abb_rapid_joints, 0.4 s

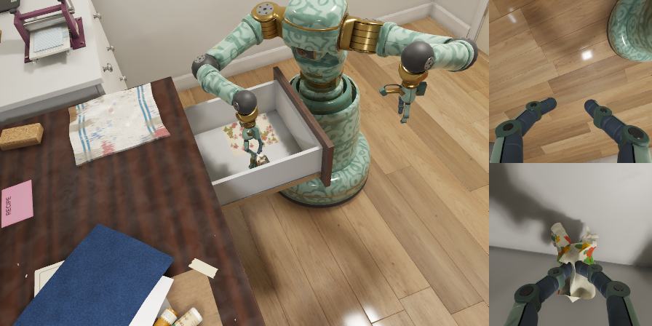R joints 95 31 -76 97 73 -83 -83, 512 -39 643, 21 19 -96, -83 55 -7, 0, tips 0 -3 97, 0 7 98. L joints 135 74 -89 101 -77 115 -130, 400 330 815, 0 0 -100, -94 -34 0, 22, tips 0 17 97, 0 -16 97. Torso joints 69. Camera 1202 358 1528, -55 -35 -76, -43 90 -10
T_ROB_R: MoveAbsJ [95.0,30.7,-76.0,96.6,73.2,-82.8,-83.1], vmax, fine, tool0;
T_ROB_R: g_MoveTo 0.0;
T_ROB_R: Set_thumb [0.0,-3.0,97.1];
T_ROB_R: Set_index [0.0,7.3,97.6];
T_ROB_L: MoveAbsJ [135.4,73.6,-88.6,101.0,-76.7,114.8,-129.6], vmax, fine, tool0;
T_ROB_L: g_MoveTo 22.4;
T_ROB_L: Set_thumb [0.0,16.9,96.5];
T_ROB_L: Set_index [0.0,-16.5,96.9];
Set_torso [69.4];

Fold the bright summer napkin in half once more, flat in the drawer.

T_ROB_R: MoveAbsJ [92.4,31.2,-73.6,99.2,69.7,-83.8,-46.4], vmax, fine, tool0;
T_ROB_R: Set_thumb [0.0,10.6,89.8];
T_ROB_R: Set_index [0.0,-12.7,86.6];
T_ROB_L: MoveAbsJ [135.2,73.7,-88.7,101.0,-76.8,114.6,-129.6], vmax, fine, tool0;
T_ROB_L: g_MoveTo 22.7;
T_ROB_L: Set_thumb [0.0,16.6,96.3];
T_ROB_L: Set_index [0.0,-16.9,96.7];
Set_torso [70.4];
